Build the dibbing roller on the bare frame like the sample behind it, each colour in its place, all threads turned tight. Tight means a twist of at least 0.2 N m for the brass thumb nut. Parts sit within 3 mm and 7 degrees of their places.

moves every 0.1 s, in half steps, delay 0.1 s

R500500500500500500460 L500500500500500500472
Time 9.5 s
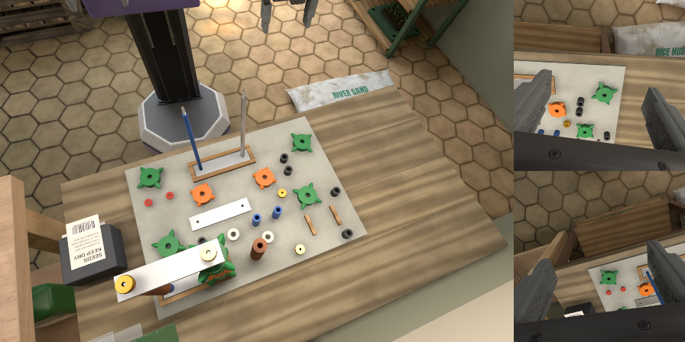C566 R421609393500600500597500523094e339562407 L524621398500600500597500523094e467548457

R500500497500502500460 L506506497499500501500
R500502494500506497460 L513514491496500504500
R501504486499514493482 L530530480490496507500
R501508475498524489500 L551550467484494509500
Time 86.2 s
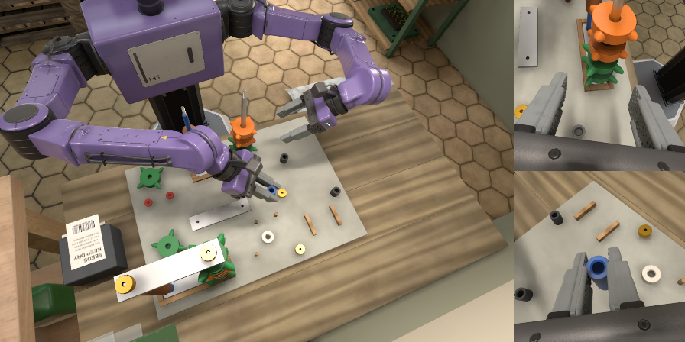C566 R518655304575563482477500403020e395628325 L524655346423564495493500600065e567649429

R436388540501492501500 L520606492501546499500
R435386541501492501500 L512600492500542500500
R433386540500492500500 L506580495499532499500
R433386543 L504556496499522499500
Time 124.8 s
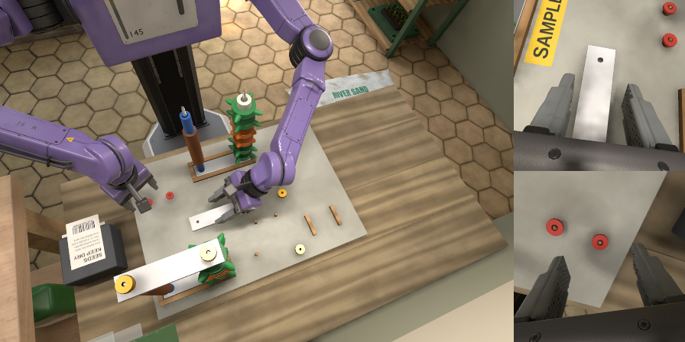C566 R435679308500600500437500423065e360591328 L482685300434571475465500594051e542634393

L500544500
L500526500
hold
hold
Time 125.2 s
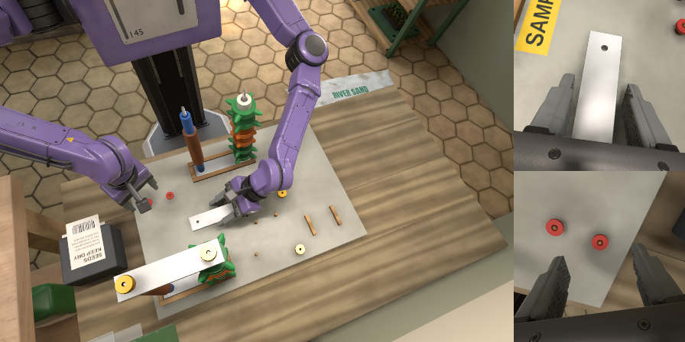C566 R435679308500600500437500423065e360591328 L482692300434571475465500594051e540637393

hold
L500500500500500500460
L500500500500500500460
L500498500500500500461
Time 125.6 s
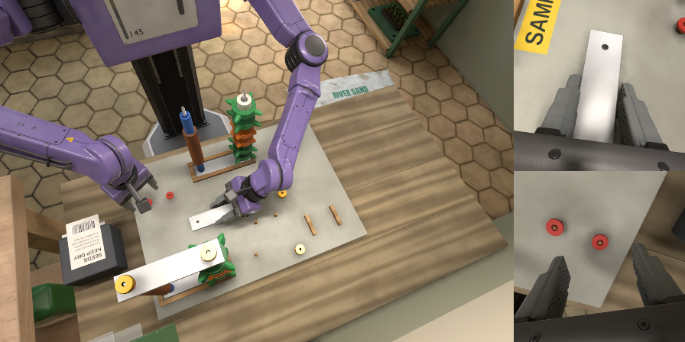C566 R435679308500600500437500423065e360591328 L482692300434571475465500594039e540638393

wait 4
L500486500
L501472501
L500442506
L498416513
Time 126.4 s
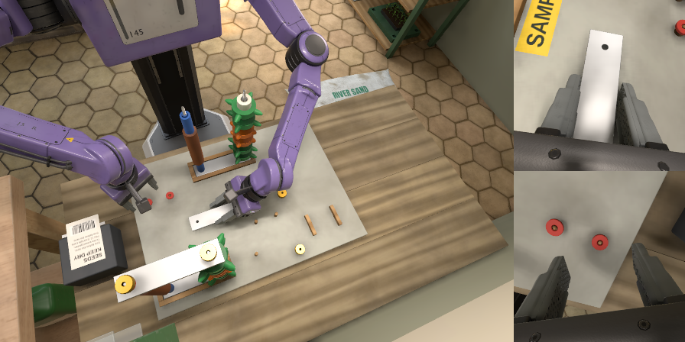C566 R435679308500600500437500423065e360591328 L482690300434571475465500594039e541637393

L495388521
L495374530e539454521
L494366535500498500500
L493364537
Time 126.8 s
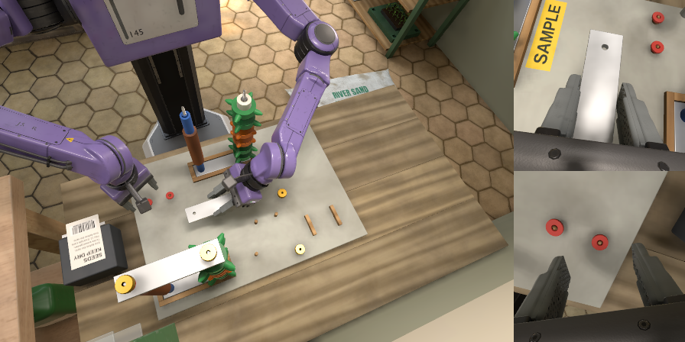C566 R435679308500600500437500423065e360591328 L481674302434571475464500593039e546630395

L491364538
L490364539
L491366541501498501500
L493366539
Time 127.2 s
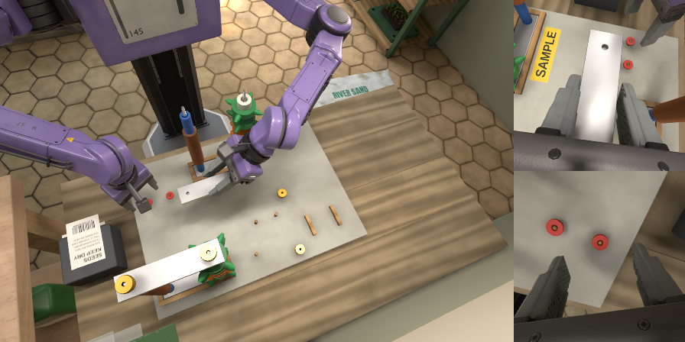C566 R435679308500600500437500423065e360591327 L480652308435571474463501593039e551621399

L493366539
L493366542
L492368548500500500500
L495376556
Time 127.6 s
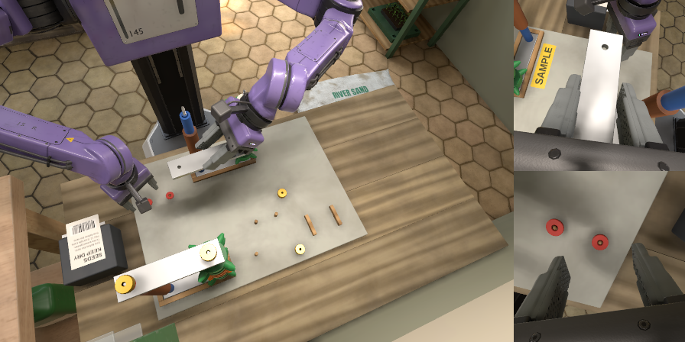C566 R435679308500600500437500423065e360591327 L479630315435571473462500593039e554612401

L500394568
L505418579500502500500
L512458584500504500500
L518492584500506500500e532514555
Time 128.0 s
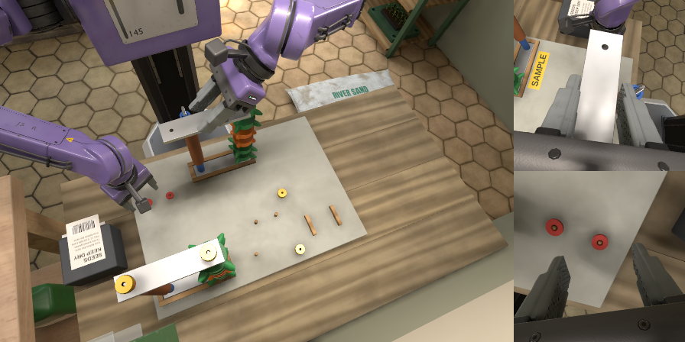C566 R435679308500600500437500423065e360591327 L479611325435571473462500592039e557604405

L516516570e529522552
L512522551501504501500
L507516529
hold
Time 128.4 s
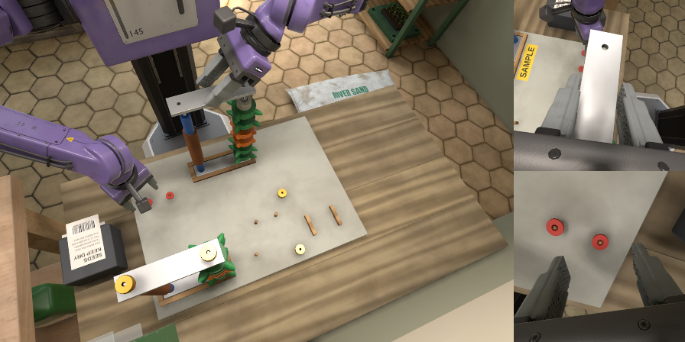C566 R435679308500600500437500423065e360591327 L481611338434571474464501593039e562606414

hold
hold
L500500500
hold
R500502500500500500468 L500504500
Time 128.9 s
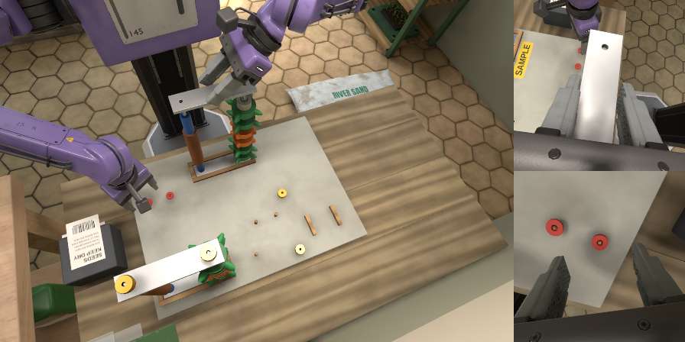C566 R435679308500600500437500423065e360591327 L481612339434571475465500594039e563607416

R499510501499500501500 L500508500
R499522501 L500514500
R499538501 L501514501
R499550501 L501516501
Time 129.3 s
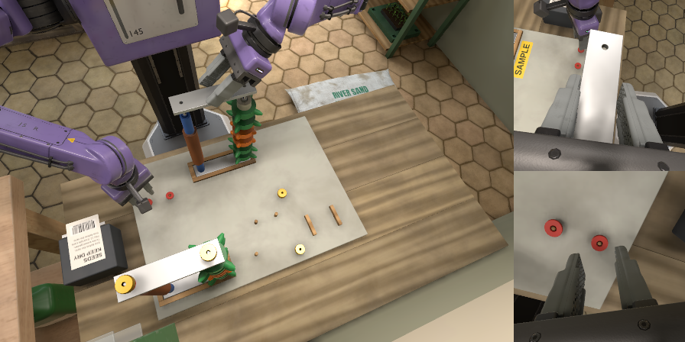C566 R435681308500600500437500423033e360592327 L481614339434571475465500594039e563607416

R499558499 L500520500
R497554500 L499524501
R500542500 L500528500
R500526500 L500526500
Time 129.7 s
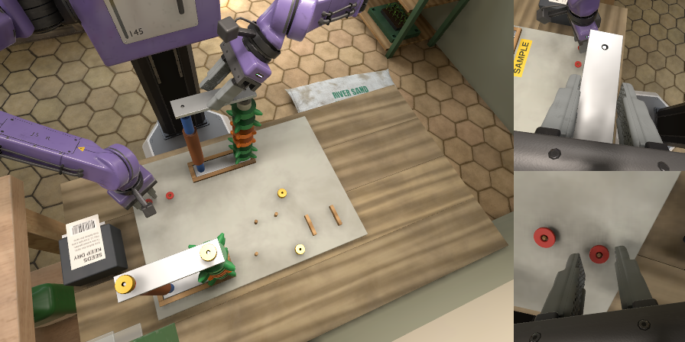C566 R435689308500600500437499423033e363595326 L481617339434571475465500594039e563609417

L501522501
R500504500
L500506500
hold
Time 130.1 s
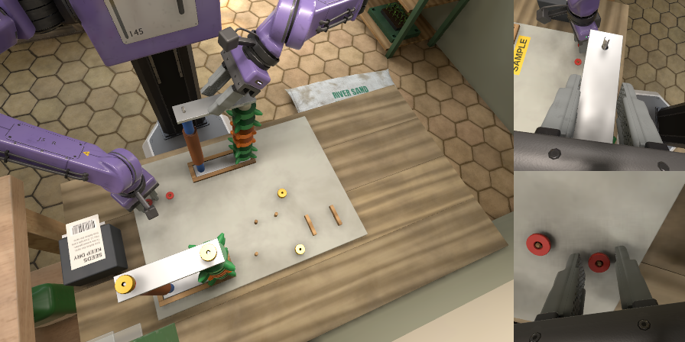C566 R435693308500600500437499423033e363597325 L482621339434571475465500594039e564610418

L500500500
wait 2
R500500500500500500467 L500500500500500500512
L501498501
L507490505
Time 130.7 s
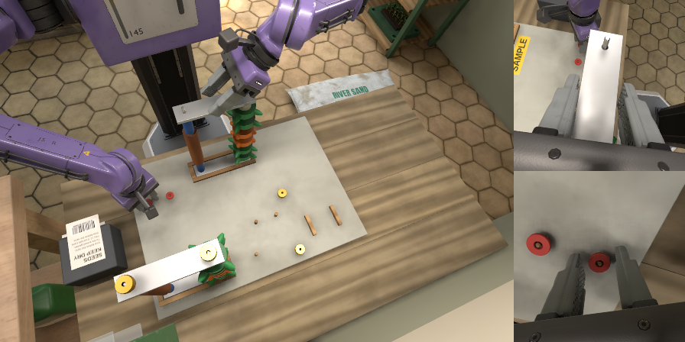C566 R435693308500600500437499423022e363597325 L482621339434571475465500594051e564610418

R500496500 L517478506
R500486500 L535460506500496500500
R501470501 L555446501500492497500
R507438505500498500500 L580448480502480496500
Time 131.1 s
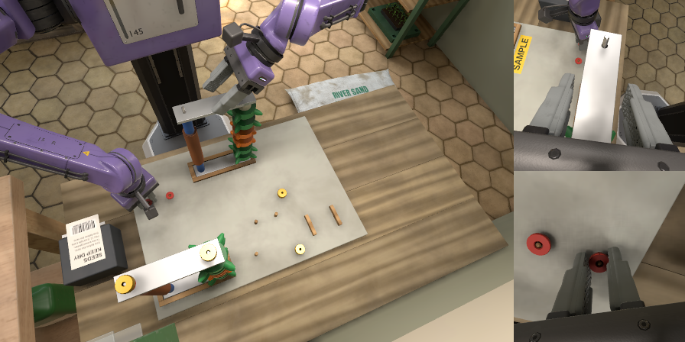C566 R435692308500600500437499423021e363597325 L484618340434571475464500593051e564609419

R514410509500494500500 L596462460503466494500
R523384516500490500500 L600486440503456494500
R532372520500488500500 L596508430505452493500
R536364524501486501500 L585534424505452493500
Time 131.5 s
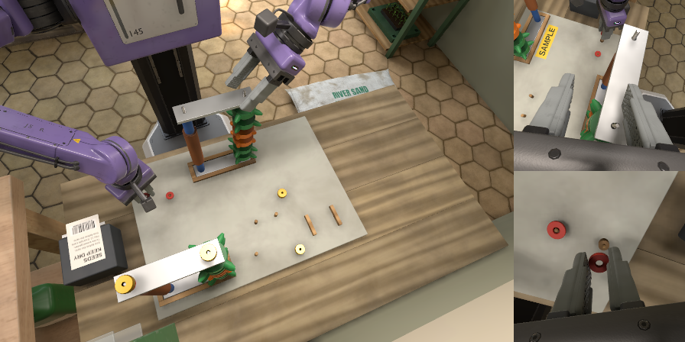C566 R436680309500600499439499421021e362591327 L498611335440572466450500587051e565605422

R539364524501486501500 L575550419505450493500
R540362526501484501500 L565568418505450493500e494516479
R540362526500484500500 L558580416505450493500
R541364527500484500500 L553590416507450493500
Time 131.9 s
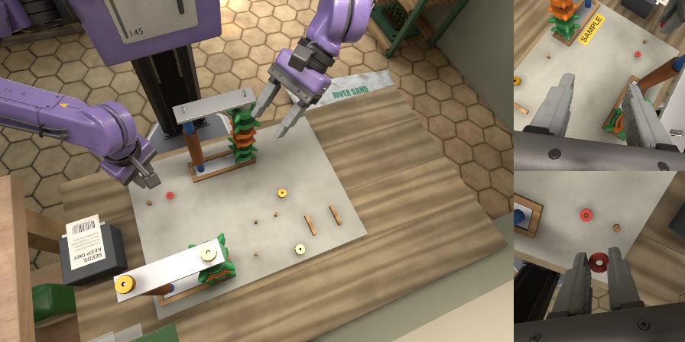C566 R443657313500600499445499416021e363581330 L512618322454576453428500570051e565605421

R543366529501484499500 L550596416507450493500
R545368531503482500500 L547600415509450495500
R550370536501478501500 L544604415507450496500
R558376545500474500500 L543606417507450496500
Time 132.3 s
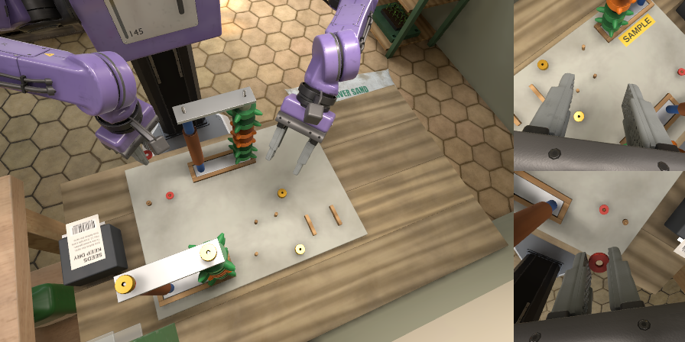C566 R450634318500600500453500412021e368572334 L520633308471579446412500547051e562609415

R566388554500470500500 L543608417507450496500
R573412564500466500500 L541608418507450496500
R574440568500464500500 L541606418507450496500
R561466558500470500500 L541608418509450498500
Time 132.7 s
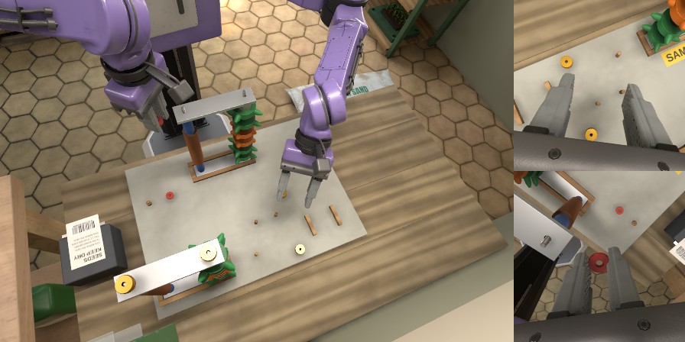C566 R460615326500600499469499405021e377563339 L528650294488582445402499520051e557612405

R545484543501478499500 L541606418507450499500
R525494524501488499500 L538602424507452499500
L532592432507456499500
L525572447504466499500
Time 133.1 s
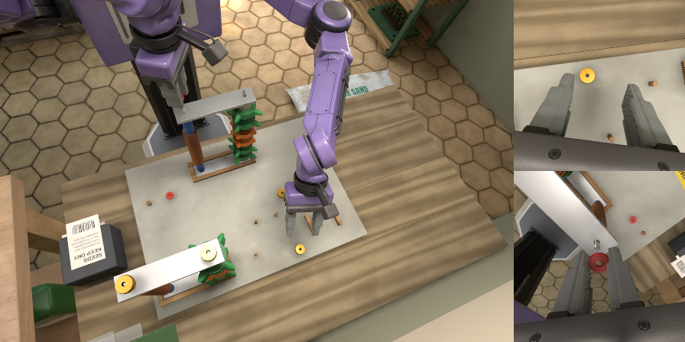C566 R469611334500600500483500401021e385560341 L535668281504585448400500492051e546617392

L516550464503476500500
L509528481
L503514492500494500500
hold
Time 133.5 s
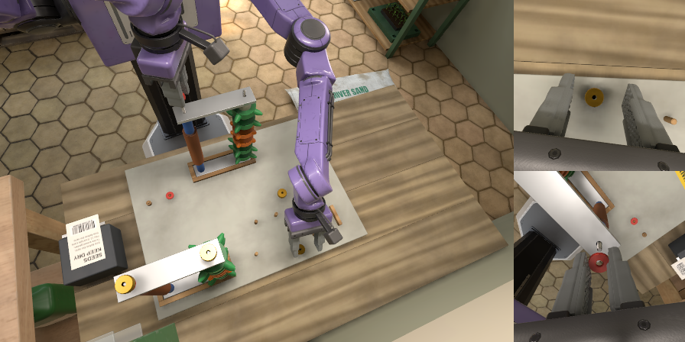C566 R469611334500600500483500401021e385560340 L539677274512587452403500476051e535621384

hold
hold
hold
hold
R500516500
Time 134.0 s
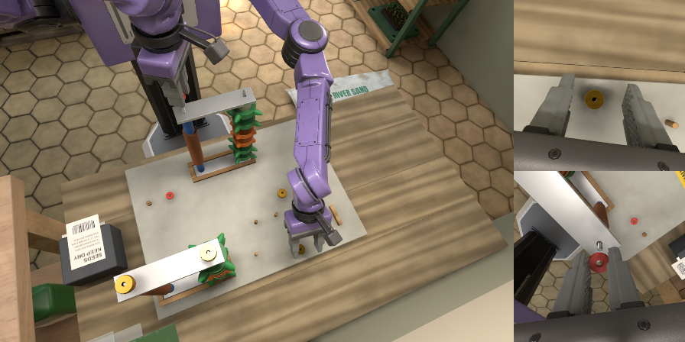C566 R469611334500600500483500401021e385560340 L539678273513587452403500475051e534621383

R497532500
R497538500
R499532499
R500524500
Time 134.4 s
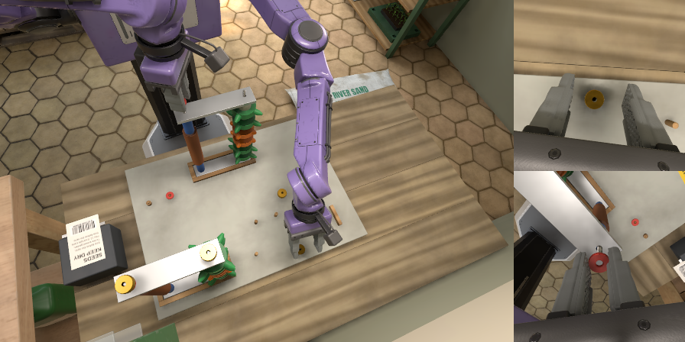C566 R469615334500600500483500401021e385562339 L539678273512587452403500475051e534621383

R500520500
R499520501
R500522500
R500522500
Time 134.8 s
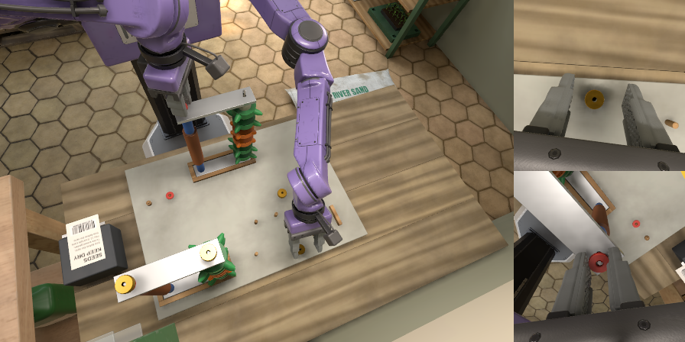C566 R469619334500600500483500401021e385563338 L539678273512587451403500475051e534621383

R500520500
hold
hold
hold
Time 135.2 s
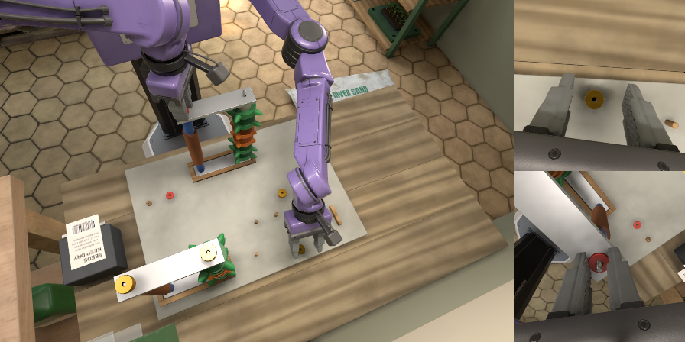C566 R469622334500600500483500401021e385564337 L539678273512587452403500475051e534621383

hold
R500500500500500500512
R500498500
R500488500
R499476501
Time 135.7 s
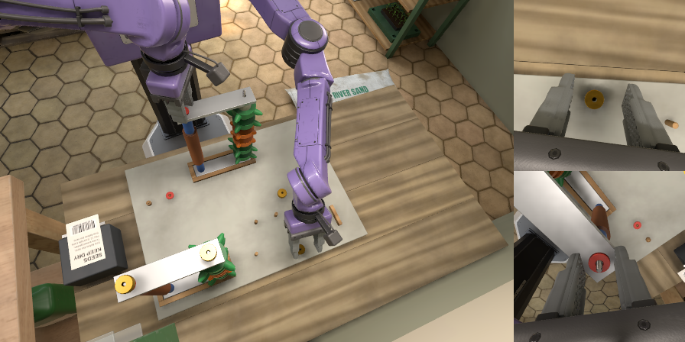C566 R469622334500600500483500401033e385564337 L539678273512587451403500475051e534621383

R493460498500498500500
R485454492500494500500
R463466477500484500500
R439492464500474500500
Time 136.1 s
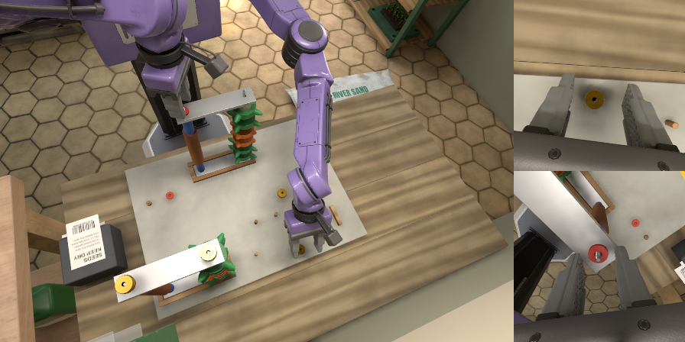C566 R468617334500600500484500401033e384563338 L539678273512587451403500475051e534621383

R425528452500468500500
R424558448500466500500
R437590452501466501500
R453610459499470501500
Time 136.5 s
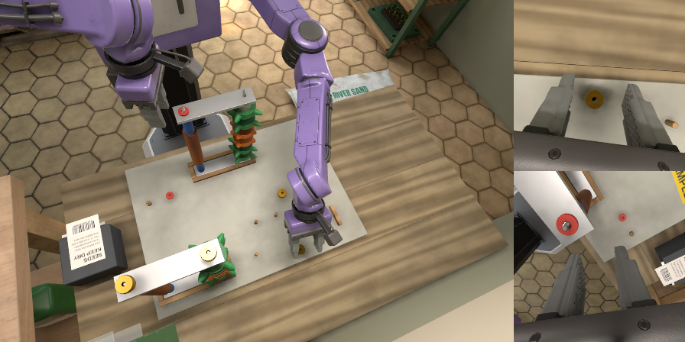C566 R457619327501600500500500400033e374565337 L539678273512587451403500475051e534621383

R469626466499474501500
R480632470500476500500
R485634473500480500500
R490636474500480500500
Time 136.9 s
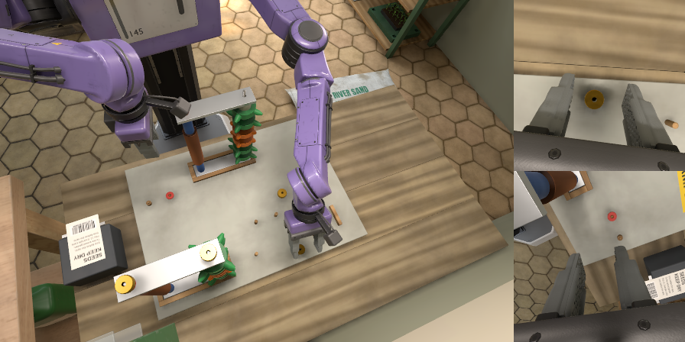C566 R451638321500600500517500401033e368573333 L539678273512587451403500475051e534621383

R492636477500482500500
R494636479500482500500
R495628480500484500500
R495616483499486499500
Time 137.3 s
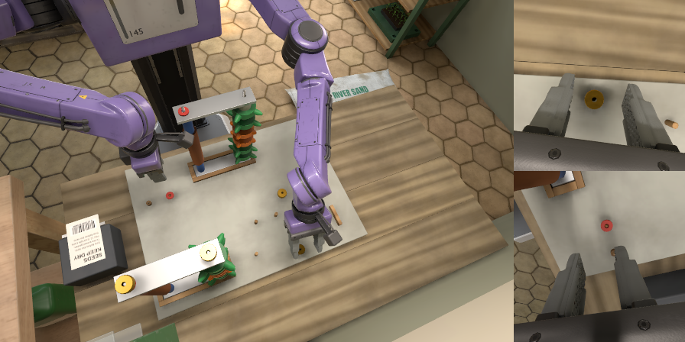C566 R449661316500600500528500404033e370583328 L539678273513587451403500475051e534621383

R498588486499490499500
R498560489499492499500
R500532494
R499514499
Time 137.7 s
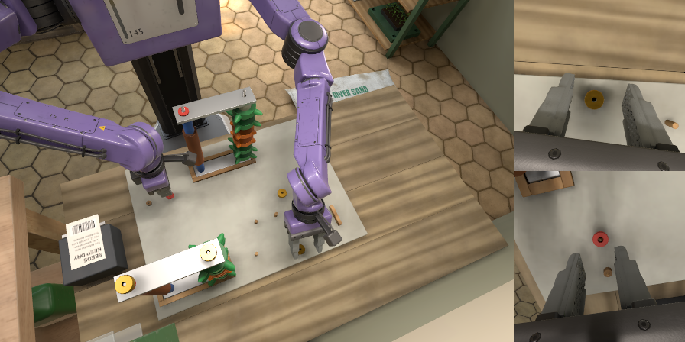C566 R449677314500600500534500406033e372590325 L539678273513587452403500475051e534621383

hold
hold
R500506500
R500516500
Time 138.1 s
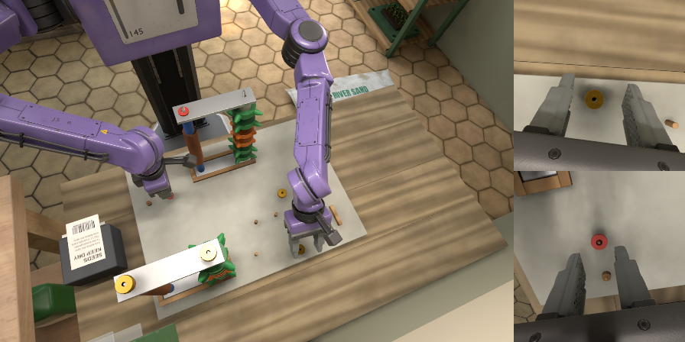C566 R449679313500600500535500406033e372591324 L539678273512587451403500475051e534621383

R500532500
R497546500
R497556500
R499558501
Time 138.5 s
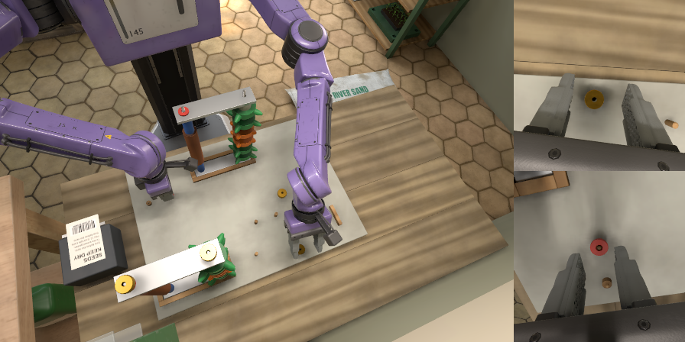C566 R449685313500600500535500406033e373593324 L539678273512587451403500475051e534621383

R500548500
R501534501
R500518500
R500508500
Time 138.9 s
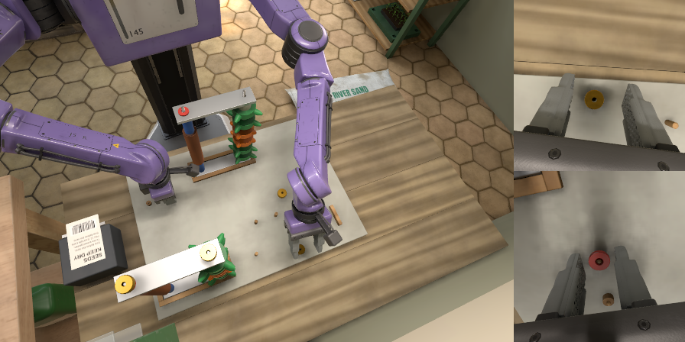C566 R449692313500600500535500406033e375597323 L539678273512587452403500475051e534621383

hold
hold
R500500500500500500467
hold
hold
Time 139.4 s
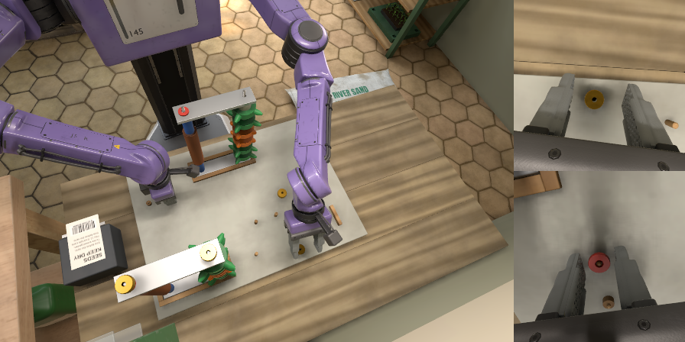C566 R449693313500600500535500406027e375598322 L539678273512587452403500475051e534621383

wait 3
R500498500
R500488500
R500472500
R509444498500502500500
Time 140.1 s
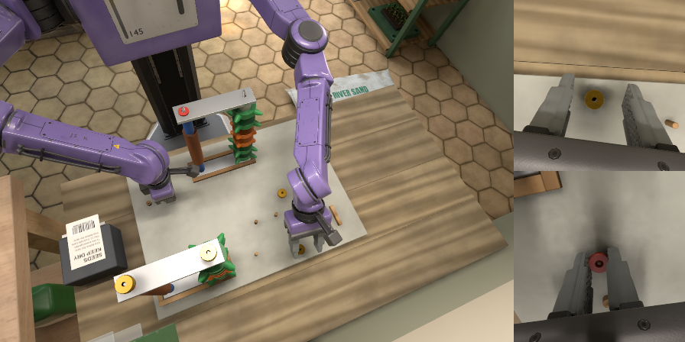C566 R449692313500600500535500406019e375597322 L539678273512587452403500475051e534621383

R517418495500506500500
R532394490500508500500
R543382488500510500500
R550376484501512501500
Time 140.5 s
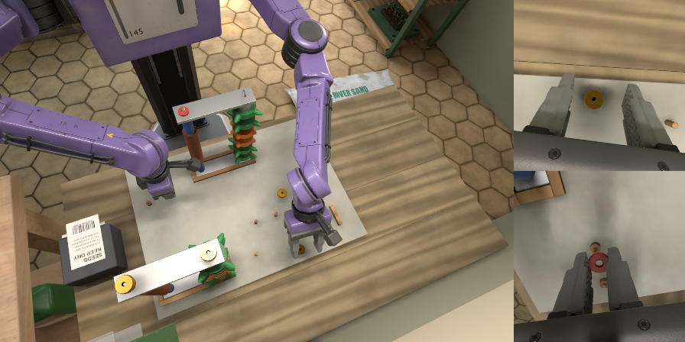C566 R452679312500600500532500405019e375592324 L539678273513587452403500475051e534621383

R553374484501514501500
R556374484500516500500
R557374485500516500500
R560374488500516500500
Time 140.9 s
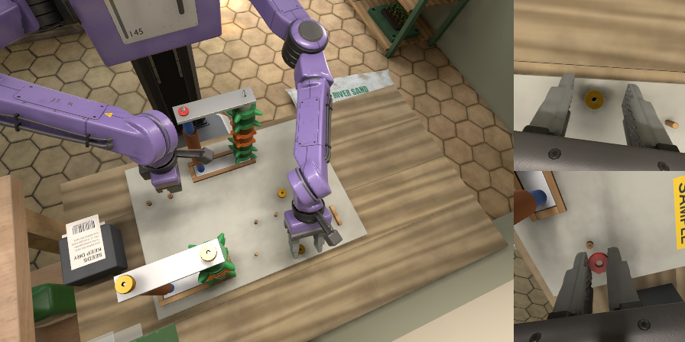C566 R461658309500600500524500403019e380583326 L539678273513587452403500475051e534621383

R561376495500516500500
R566380510500518500500
R570386525500520500500
R572394545500522500500
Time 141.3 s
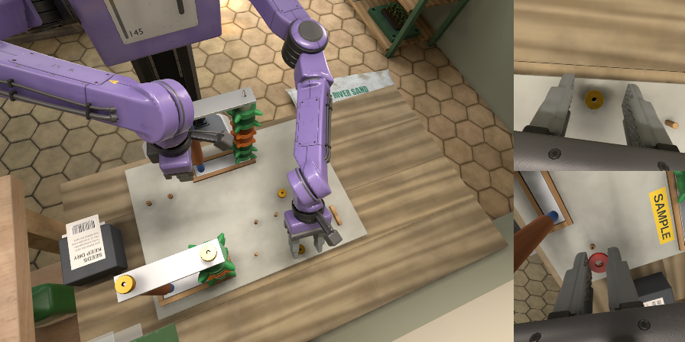C566 R471637309500600500515500401019e389576330 L539678273513587452403500475051e534621383

R574404562500522500500
R573418579500522500500
R573430593499522499500
R571444603500522500500
